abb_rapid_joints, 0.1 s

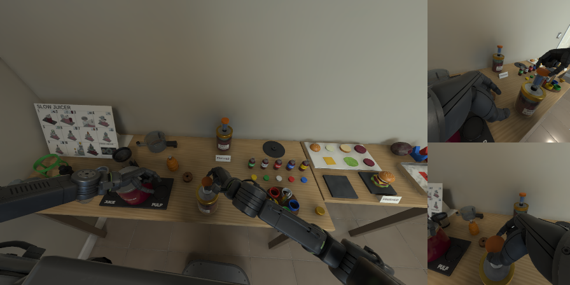R joints 22 27 -61 125 6 -62 89, 395 65 230, 1 67 -74, 100 -2 0, 23, tips 12 14 104, 13 61 105, 5 38 53, -9 36 47, -18 35 43. L joints -3 87 -40 115 162 -18 -47, 364 258 212, -14 -73 -67, -98 19 0, 20, tips 12 -17 104, 13 -62 106, 5 -37 62, -8 -34 55, -18 -33 50. Torso joints 881. Camera 130 11 749, 66 8 -75, 12 -99 0
T_ROB_R: MoveAbsJ [21.5,26.6,-60.6,125.1,5.8,-62.5,89.4], vmax, fine, tool0;
T_ROB_R: g_MoveTo 23.3;
T_ROB_R: Set_thumb [11.9,13.6,104.3];
T_ROB_R: Set_index [12.7,61.2,105.0];
T_ROB_R: Set_middle [5.3,37.8,52.8];
T_ROB_R: Set_ring [-8.9,35.7,46.6];
T_ROB_R: Set_little [-18.4,34.9,42.7];
T_ROB_L: MoveAbsJ [-2.7,87.0,-40.0,114.7,161.7,-18.3,-46.7], vmax, fine, tool0;
T_ROB_L: g_MoveTo 20.4;
T_ROB_L: Set_thumb [12.4,-16.5,104.3];
T_ROB_L: Set_index [12.8,-62.2,105.5];
T_ROB_L: Set_middle [5.3,-36.7,62.0];
T_ROB_L: Set_ring [-8.1,-33.5,55.1];
T_ROB_L: Set_little [-17.9,-32.6,49.9];
Set_torso [880.9];

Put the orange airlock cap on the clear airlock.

T_ROB_R: MoveAbsJ [20.9,26.7,-60.8,124.1,5.2,-61.2,89.4], vmax, fine, tool0;
T_ROB_R: g_MoveTo 8.3;
T_ROB_R: Set_thumb [13.3,29.2,101.4];
T_ROB_R: Set_index [14.7,46.5,101.7];
T_ROB_R: Set_middle [5.4,37.3,53.4];
T_ROB_R: Set_ring [-8.6,35.5,46.7];
T_ROB_R: Set_little [-18.0,34.9,42.7];
T_ROB_L: Set_thumb [12.5,-16.7,104.4];
T_ROB_L: Set_index [12.8,-61.9,105.5];
T_ROB_L: Set_middle [5.3,-36.9,61.8];
T_ROB_L: Set_ring [-8.1,-33.5,55.2];
T_ROB_L: Set_little [-17.8,-32.5,49.7];
